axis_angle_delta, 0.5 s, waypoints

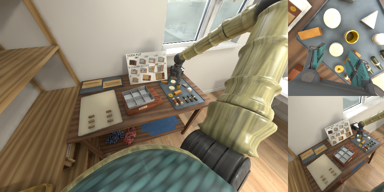R 582 -672 86, 0 1 -100, -96 -27 0, 69. Head -33 46. Camera 118 -44 651, 59 -38 -72, -54 -84 0

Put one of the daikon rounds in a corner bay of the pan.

position: -0.2 0.2 -5.0; rotation: -0.48 -0.88 0.02 0.5; gripper: 6.9
head: 0.1 0.0
